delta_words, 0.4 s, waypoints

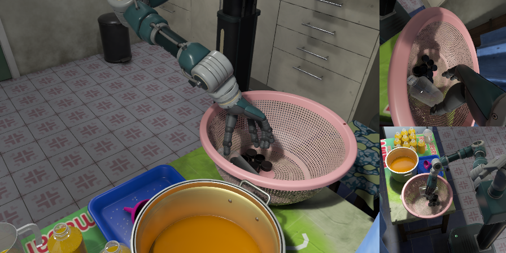R 137 548 639, 3 92 -40, 85 19 50, 90, tips 15 -6 124, 21 97 127, 4 101 125, -12 101 122, -28 102 104. Camera 670, 0 60 80, 100 0 0

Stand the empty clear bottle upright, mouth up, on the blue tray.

R left 4 down 45 near 9 tipaway 1 ccw 3 tipleft 5 close 14t500510500i500502499m500491500r500491500l500497501
